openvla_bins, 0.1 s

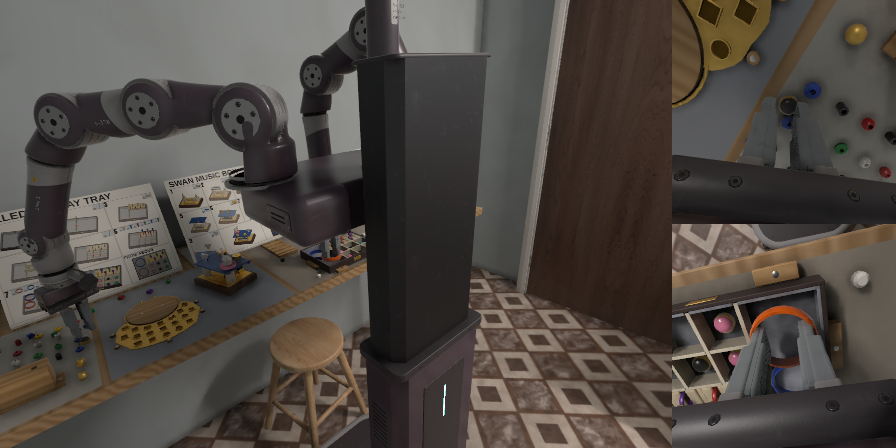R -15 88 1038, 9 93 36, -79 29 -55, 28. L -578 237 779, 9 93 36, -51 35 -78, 18. Base. Camera 497, -7 -93 -36

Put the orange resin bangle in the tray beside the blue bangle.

128 132 129 128 128 128 82 128 128 128 128 128 128 48 128 128 128
